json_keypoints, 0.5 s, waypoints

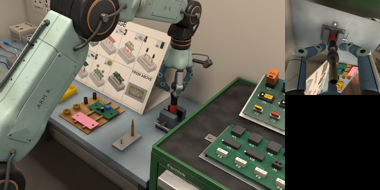R 550 113 144, -1 0 -100, -100 5 1, 37, tips 0 -27 147, 23 14 147, -23 13 146. Base. Camera -31 -481 641, 51 67 -54, 81 -59 3
{"arm": {"points": [550.8, 112.3, 264.3, 578.6, 111.2, 144.0, 521.2, 114.1, 144.5], "thumb": [0.0, -26.5, 146.7], "index": [23.4, 13.6, 146.6], "middle": [-23.2, 13.0, 146.4]}, "base": [0.0, 0.0, 0.000]}

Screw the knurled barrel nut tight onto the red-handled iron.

{"arm": {"points": [550.0, 108.5, 284.5, 577.8, 111.6, 164.4, 521.0, 114.5, 164.8], "thumb": [0.0, -26.2, 146.0], "index": [22.5, 13.6, 146.2], "middle": [-22.7, 12.6, 145.9]}}
